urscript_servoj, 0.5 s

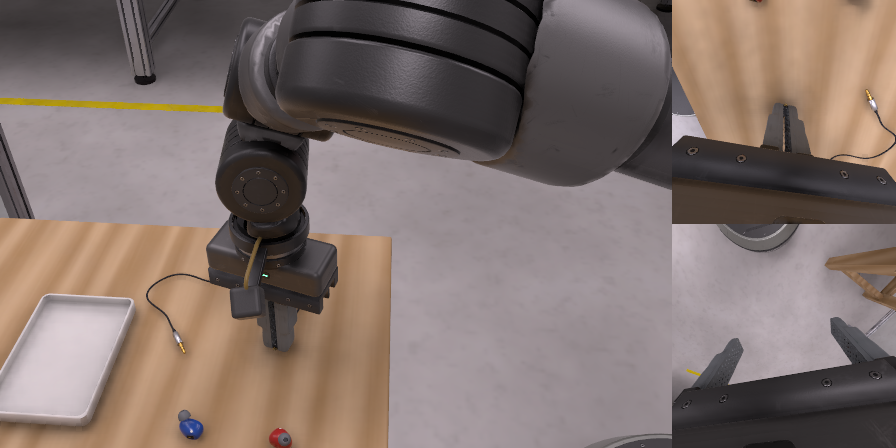R joints 130 -7 -106 89 -69 40 -172, 454 50 171, 0 0 -100, 0 100 0, 110. L joints -30 124 8 114 -54 17 69, 407 516 13, 0 0 -100, 88 47 0, 5. Torso joints 582. Camera 23 770 535, 58 -50 -64, -65 -76 0
servoj([2.2749, -0.1281, -1.8452, 1.5498, -1.2055, 0.7051, -3.0004]) # right
rq_move(0) # right
servoj([-0.5280, 2.1702, 0.1312, 1.9850, -0.9352, 0.2883, 1.2049]) # left
rq_move(244) # left
set_torso([0.582])

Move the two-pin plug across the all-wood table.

servoj([2.2742, -0.1270, -1.8456, 1.5504, -1.2052, 0.7046, -3.0007]) # right
servoj([-0.5342, 2.2348, 0.1840, 2.0604, -0.9155, 0.2982, 1.1221]) # left
rq_move(255) # left
